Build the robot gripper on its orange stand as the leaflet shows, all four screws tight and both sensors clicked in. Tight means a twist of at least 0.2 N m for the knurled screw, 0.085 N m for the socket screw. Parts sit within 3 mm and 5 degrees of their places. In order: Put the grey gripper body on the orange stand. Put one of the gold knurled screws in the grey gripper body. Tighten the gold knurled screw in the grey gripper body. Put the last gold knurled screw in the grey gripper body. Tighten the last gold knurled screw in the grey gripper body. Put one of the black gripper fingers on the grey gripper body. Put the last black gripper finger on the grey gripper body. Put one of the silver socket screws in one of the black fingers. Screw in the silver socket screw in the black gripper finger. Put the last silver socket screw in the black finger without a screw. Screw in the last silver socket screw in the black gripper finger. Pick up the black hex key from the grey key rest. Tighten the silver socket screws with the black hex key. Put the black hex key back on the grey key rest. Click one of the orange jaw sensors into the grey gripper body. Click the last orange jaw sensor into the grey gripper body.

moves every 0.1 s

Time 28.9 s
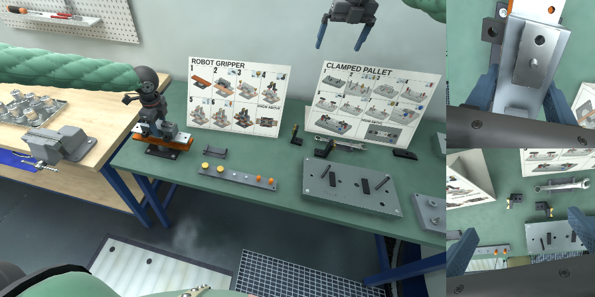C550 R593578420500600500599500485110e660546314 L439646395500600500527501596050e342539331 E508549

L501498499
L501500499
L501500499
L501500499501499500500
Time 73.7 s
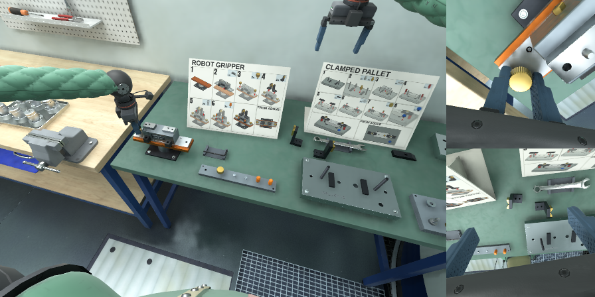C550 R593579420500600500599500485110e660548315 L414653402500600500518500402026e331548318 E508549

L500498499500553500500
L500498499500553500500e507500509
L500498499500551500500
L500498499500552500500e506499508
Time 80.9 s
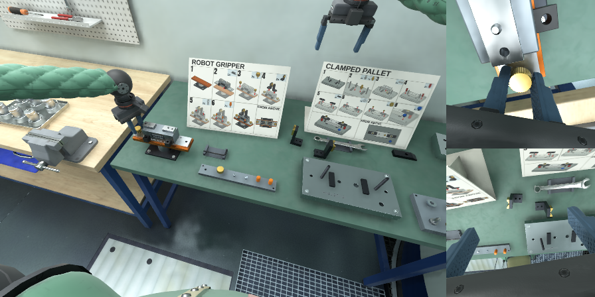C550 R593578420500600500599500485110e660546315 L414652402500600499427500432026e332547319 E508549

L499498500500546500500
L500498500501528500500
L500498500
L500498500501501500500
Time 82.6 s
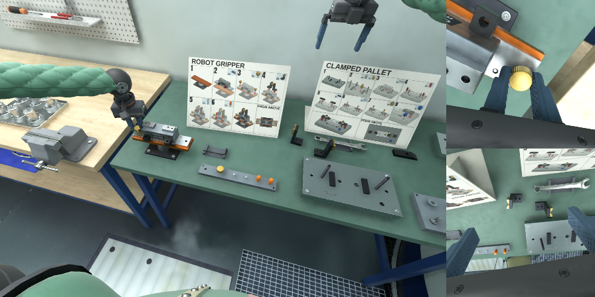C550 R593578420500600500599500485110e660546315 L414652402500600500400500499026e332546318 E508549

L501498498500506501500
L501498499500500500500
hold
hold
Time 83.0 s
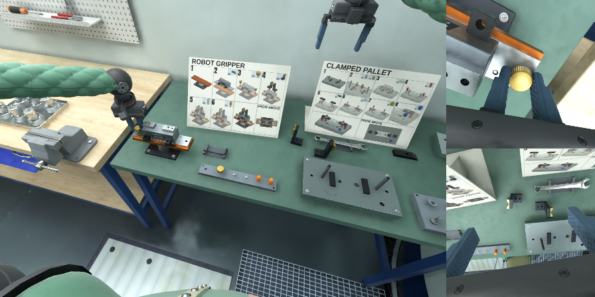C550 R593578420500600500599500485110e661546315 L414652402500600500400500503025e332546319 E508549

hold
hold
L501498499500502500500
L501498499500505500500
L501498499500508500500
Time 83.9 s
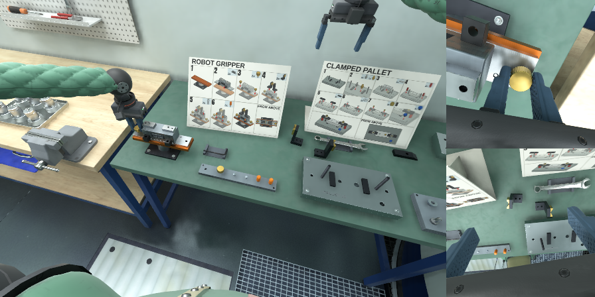C550 R593578420500600500599500485110e661546315 L414652402500600500401500517026e332547319 E508549

L501498499501503500500
hold
hold
L501498499500501500514
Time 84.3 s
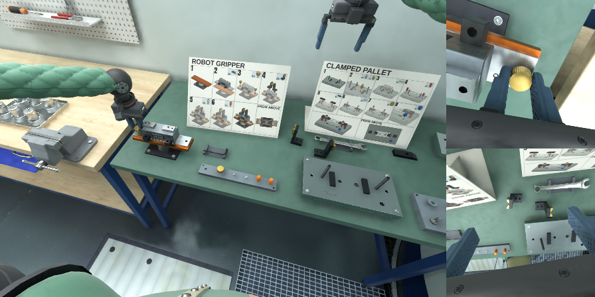C550 R593578420500600500599500485110e661546315 L414652402500600500402500518026e332547319 E508549

L501498499500501500512
hold
hold
L500496498
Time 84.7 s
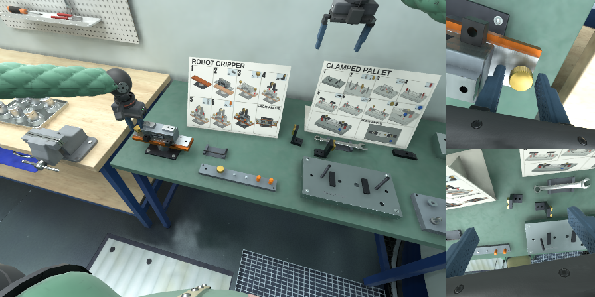C550 R593578420500600500599500485110e661546315 L414652402500600500402500518038e332547318 E508549

L500487498
L501476498e504493505
L505466497500498500500e503489503
L511461495500494500500e504489504
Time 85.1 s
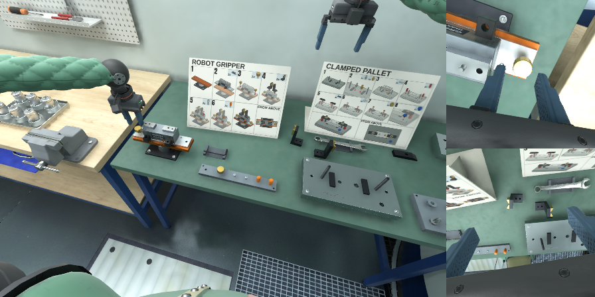C550 R593578420500600500599500485110e661545315 L415641402500600500401500516038e331543317 E508549

L521467489500486500500e506492508
L533475483500479500500e511491515
L542488478499474500500e516494522
L547496477499471500505e522498528
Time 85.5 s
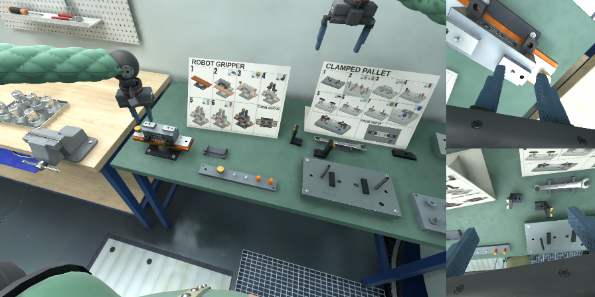C550 R593578420500600500599500485110e661546315 L430633395500600500401500483038e333540320 E508549

L549498476500469500500e522497528
L549501475500469500500e525498530
L547505475500469500500e528500532
L546510476500470500500e531503534
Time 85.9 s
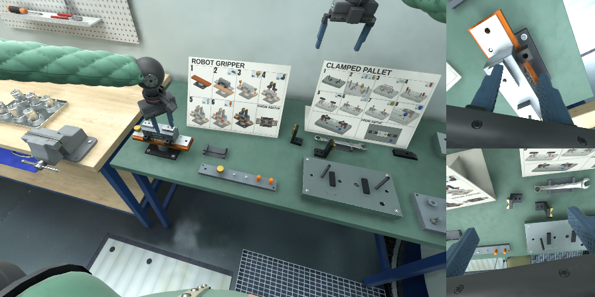C550 R593578420500600500599500485110e660546315 L450635384500600500420500441043e341539330 E508549

L545514477500471500500e532507534
L546518477500471499500e534510534
L544520477500472499500e537513533
L545520477500471500500e537513533
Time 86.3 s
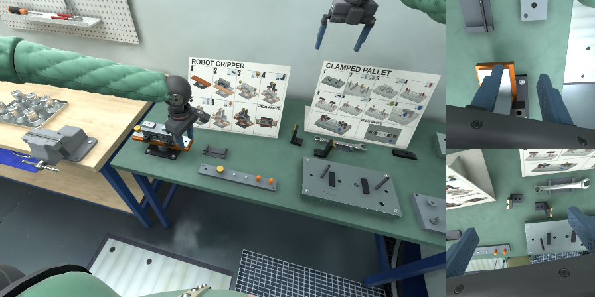C550 R593578420500600500599500485110e660546315 L470643375500600500452500412043e354541343 E508549

L543519478500472500500e538516531
L543518478500472500500e541518530
L543519477500472499500e542520528
L542518478500473499500
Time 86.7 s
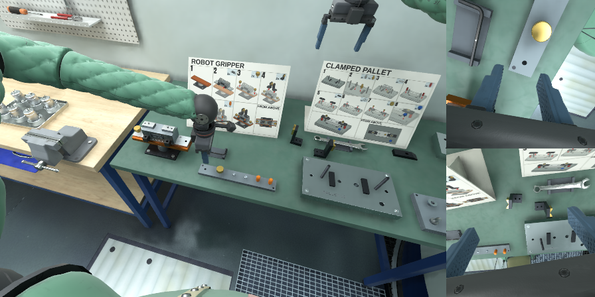C550 R593578420500600500599500485110e660546314 L489652365500600500493500400043e370548355 E508549

L534515482500477499500
L525511486500483500500
L514506491500490500500
hold
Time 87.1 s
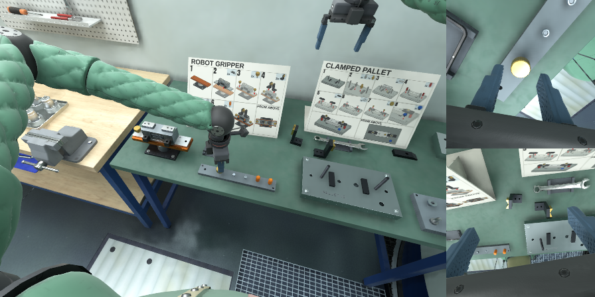C550 R593578420500600500599500485110e660546314 L498657361500600500514500401043e381555361 E508549

L500499499500499499500
L499499499
hold
hold
hold
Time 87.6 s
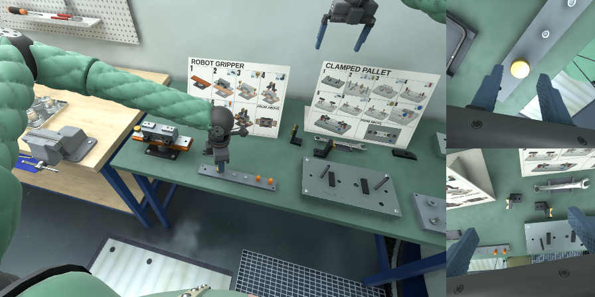C550 R593578420500600500599500485110e660546314 L498657361500600500514500401043e381555361 E508549

hold
L498499499
hold
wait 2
L499509500
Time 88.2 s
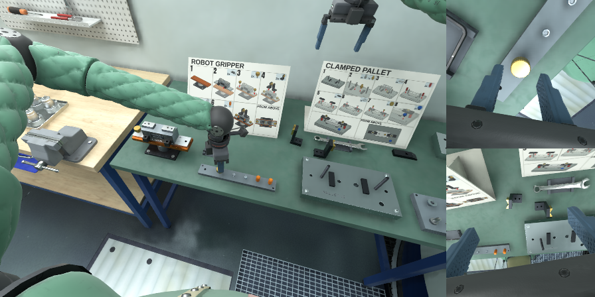C550 R593578420500600500599500485110e660546314 L498657361500600500514500401043e380555361 E508549

L499519499e508512503
L499519499
L499513499500499500500
hold
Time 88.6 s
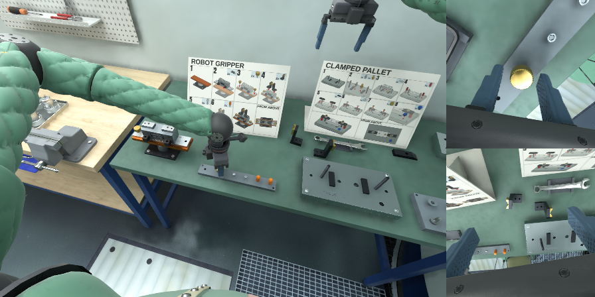C550 R593578420500600500599500485110e660546314 L498664361500600500515500401043e382559361 E508549

L499501498
hold
L500499499500500500460
L500499500500500500460
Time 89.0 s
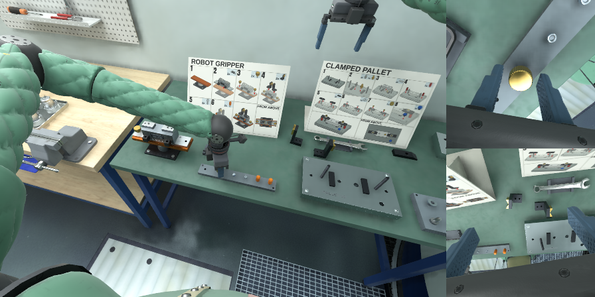C550 R593578420500600500599500485110e660546314 L498665361500600500515500401043e382559361 E508549

L499499499500500500460
L499499499500500500463
hold
hold
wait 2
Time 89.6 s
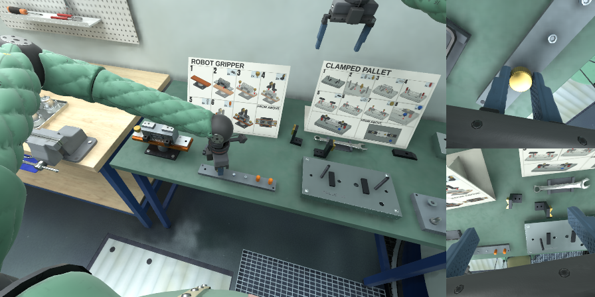C550 R593578420500600500599500485110e660546314 L498665361500600500515500401026e382559361 E508549

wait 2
L499489499
L498480500501499500500
L495475502501493500500
L492477504500486500500e493489497
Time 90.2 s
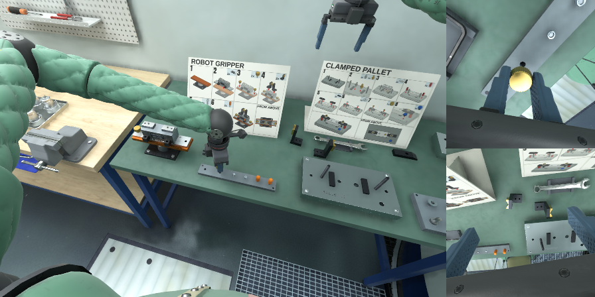C550 R593578420500600500599500485110e660546314 L497659361500600501520501402026e380556360 E508549

L487481509500477500500
L484487512500471500500
L482489514500468500500
L481492513500468500500
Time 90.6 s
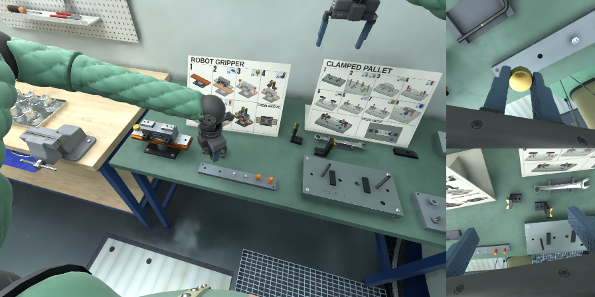C550 R593576420500600500599500485110e660545315 L491651367500600500557500418026e372552357 E508549

L481492513500467500500e488501492
L482492513500467500500e487500492
L482492513500468500500e488501492
L483493512500468500500e490502493
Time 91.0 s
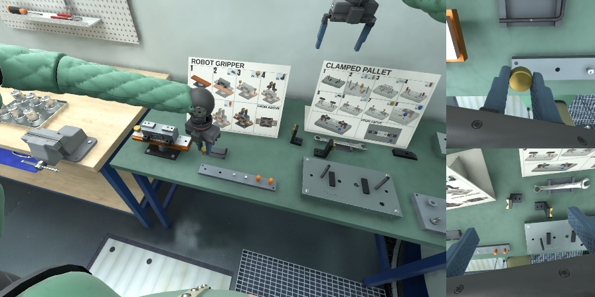C550 R593578420500600500599500485110e660546314 L483650373500600500590500456026e365554352 E508549

L483491513500467500500
L482492513500467500500
L481492513500467500500
L482491513500467500500e492499494
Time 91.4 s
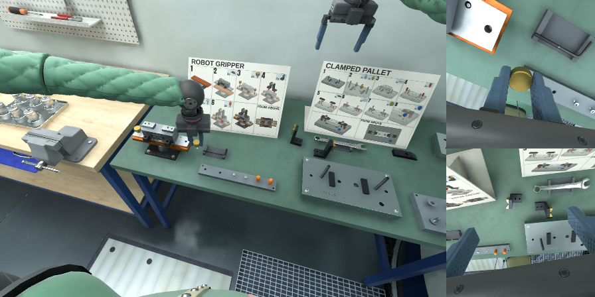C550 R593578420500600500599500485110e660546314 L475647379500600500600500504026e359555347 E508549

L482492514500466500500
L483493513500468500500
L483496512500469501500
L484501511501471501500e498503498
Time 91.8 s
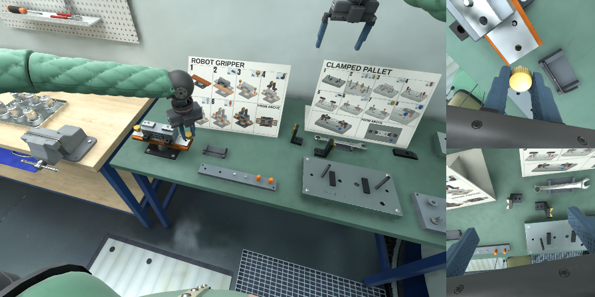C550 R593577420500600500599500485110e660546315 L468644385500600499586501551026e354553343 E508549

L489504509501478500500
L493504505500487500500
L496503501500494500500
L499500500
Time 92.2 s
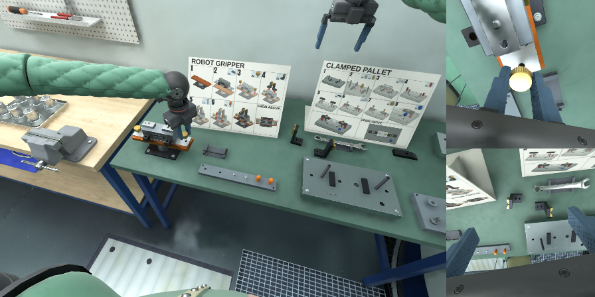C550 R593578420500600500599500485110e660546314 L464646388500600499572501570026e352555341 E508549

hold
L501499499500500500500
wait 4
L501498498
hold
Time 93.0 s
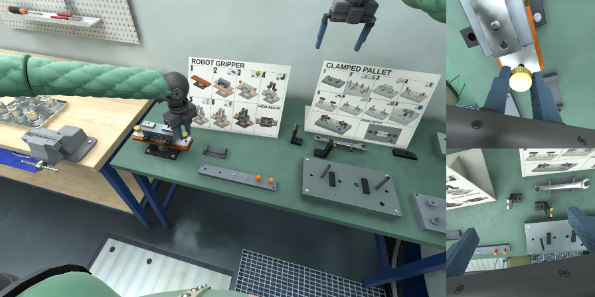C550 R593578420500600500599500485110e660546314 L464647388500600499571500570026e352555341 E508549

hold
hold
L501499499500499500500
L501501500
L500502500501499500500
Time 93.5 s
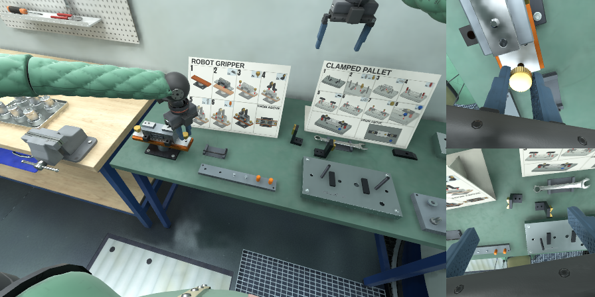C550 R593578420500600500599500485110e660546315 L464647388500600499571500571026e352555342 E508549

L500503499
L500503499
L500503499
L500503499
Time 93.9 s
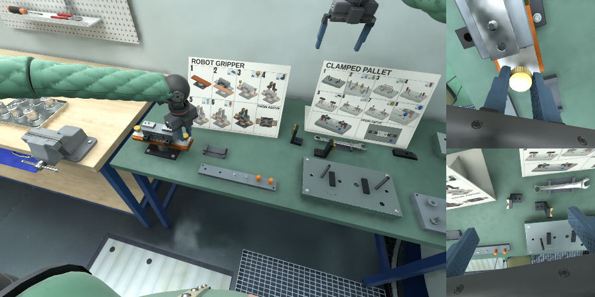C550 R593578420500600500599500485110e660546314 L464649388500600500570500571026e352556342 E508549

L500503499
L500503499
L501502499
L500498499
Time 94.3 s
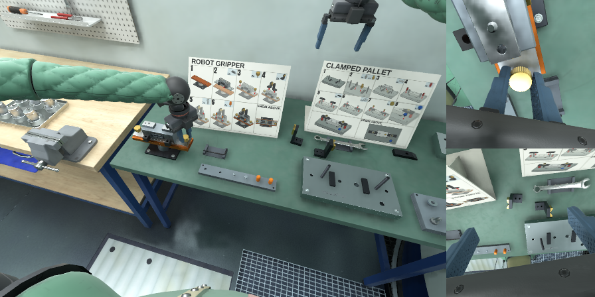C550 R593578420500600500599500485110e660546315 L464651388500600500570500571026e353557342 E508549

hold
hold
hold
L501498499
hold
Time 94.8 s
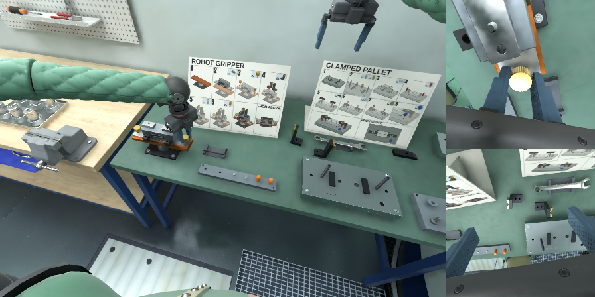C550 R593578420500600500599500485110e660546315 L464651388500600500570500571026e353557342 E508549

L501498499500502500500
L501498499500519500500
L501498499500540500500e507498506
L501498499500551500500
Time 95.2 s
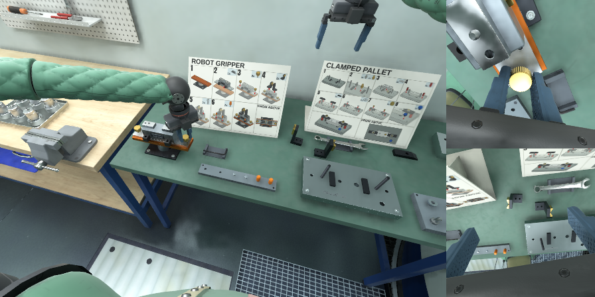C550 R593577420500600500599500485110e660546315 L464650388500600500588500548026e353556342 E508549

L501498499500555500500e507497506
L501498499500555500500
L501498499500555500500e507497506
L501498499500554500500
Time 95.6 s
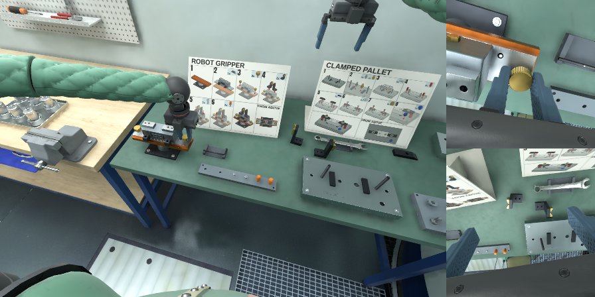C550 R593578420500600500599500485110e660546314 L464651388500600500595500468026e353554342 E508549

L501498499500555500500e507497506
L501498499500554500500
L501498499500555500500e508495507
L501498499500554500500
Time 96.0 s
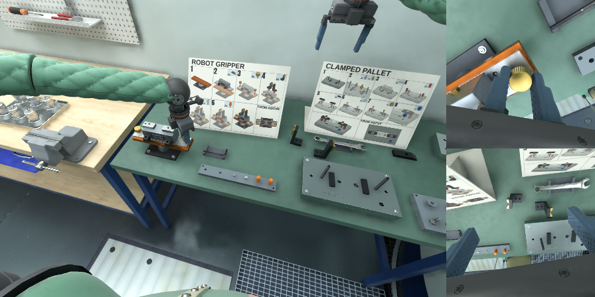C550 R593578420500600500599500485110e660546315 L464651388500600500541500409026e354552343 E508549

L501498499500554500500e507497506
L501498500500554500500
L501498500500555500500
Re494502506 L500498500500555500500e507496506
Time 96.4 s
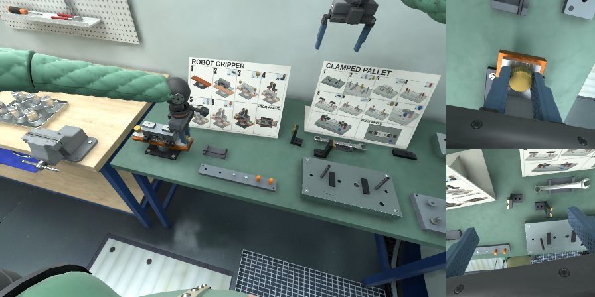C550 R593578420500600500599500485110e660546315 L464651388500600500461500408026e355551344 E508549

L500498500500554500500
L501498500500555500500e507495506
L501498500500555500500
L501498500500555500500e507497506
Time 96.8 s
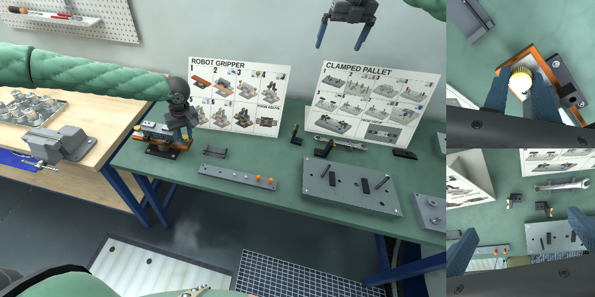C550 R593577420500600500599500485110e660545315 L464651388500600499406500466026e356548345 E508549

L501498500500555500500
L501498500500554500500e506499505
L501498500500554499500e506496505
L501498500501554499500
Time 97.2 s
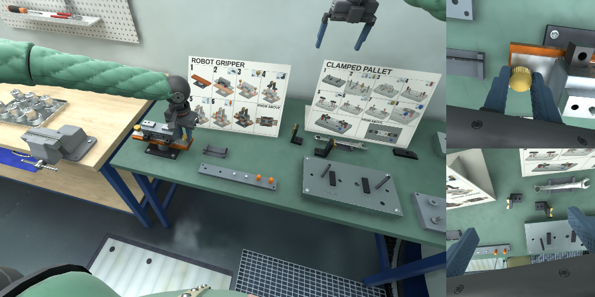C550 R593577420500600500599500485110e660545315 L464650388500600499411500546026e356545345 E508549

L501498500501552500500
L501498500500536500500e506501505
L501498500500514499500
hold
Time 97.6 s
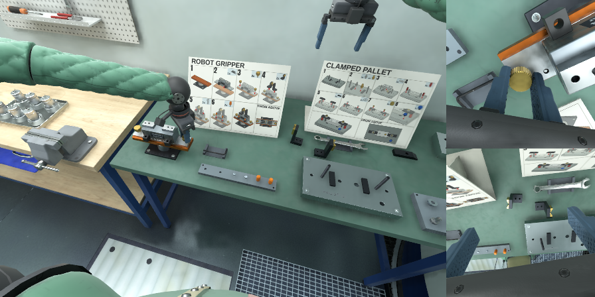C550 R593578420500600500599500485110e660545315 L464651388500600499446500584026e357545345 E508549

hold
L500498499500500500500
hold
hold
hold
L500498499500500500500
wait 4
L500498499500500500514
L500498499500500500507
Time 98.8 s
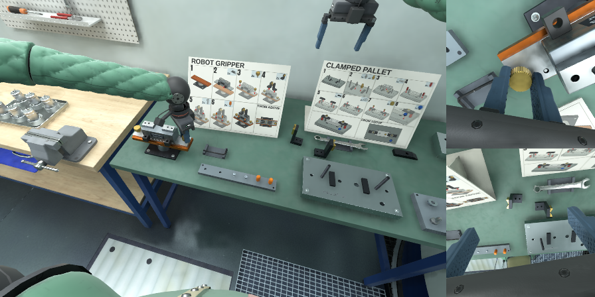C550 R593578420500600500599500485110e660545314 L464651388500600499447500585026e356545345 E508549

hold
hold
L500499498500490500500
L501499499500471500500
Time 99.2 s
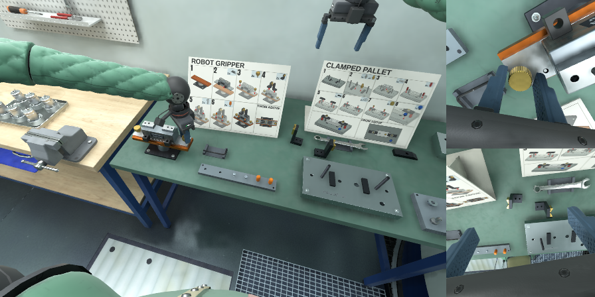C550 R593578420500600500599500485110e660545314 L464651388500600499442500582033e356545345 E508549

L501499500501456500500e505506504
L500499499501449500500
L500499498500447500500e503507503
L500498499500446500500
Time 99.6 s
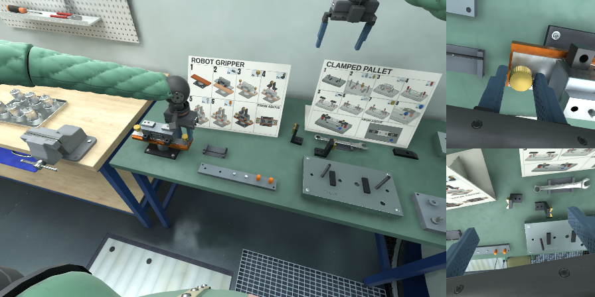C550 R593577420500600500599500485110e660545314 L464650388500600500403500523033e355546344 E508549

L500499499500445500500e505507504
L500499499500446500500
L500498499500445500500e505505504
L500498499500446500500
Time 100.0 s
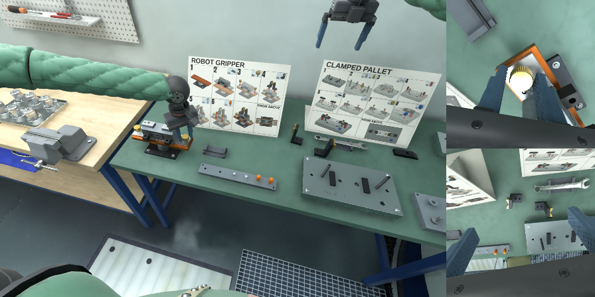C550 R593577420500600500599500485110e660545314 L464650388500600500417500444033e355548344 E508549

L500499499500444500500
L500500498500445500500e504508504
L501499499500445500500
L501498499500446500500e505507504
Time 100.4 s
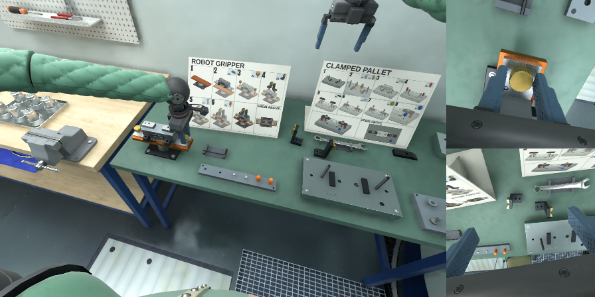C550 R593578420500600500599500485110e660545314 L464651388500600500485500401033e354551343 E508549

L500499499500445500500
L500498499500445500500e505506504
L500499498500446500500
L500498499500446500500
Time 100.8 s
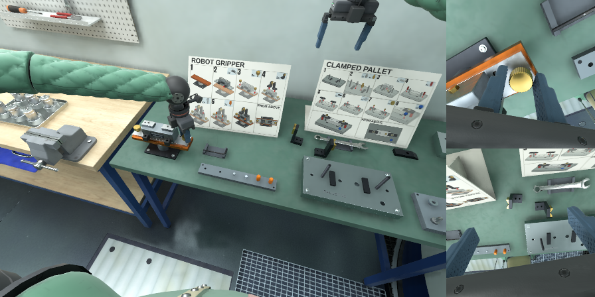C550 R593577420500600500599500485110e660545314 L464650388500600500563500422033e354552343 E508549

L500498499500444500500e504508503
L500499499500445500500
L500499499500446500500e505505504
L500499499500445500500
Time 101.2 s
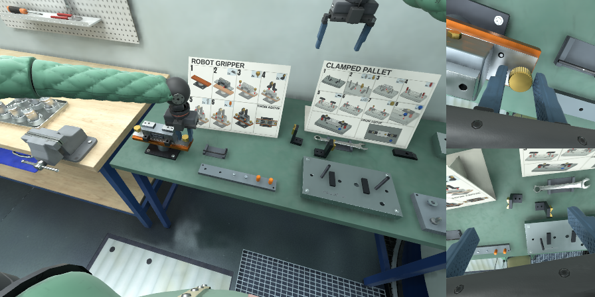C550 R593578420500600500599500485110e660545314 L464651388500600500600500494033e353555342 E508549

L501498499500444500500
L500499498500445500500e504508503
L500498499500451500500
L500498499500471500500
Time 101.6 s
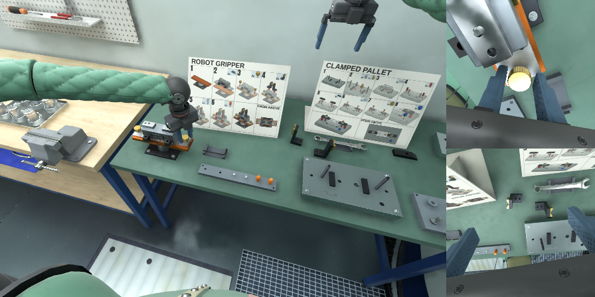C550 R593578420500600500599500485110e660545314 L464651388500600500573500568033e353558342 E508549

L500499498500491500500
hold
L500499499500500500467
hold
hold
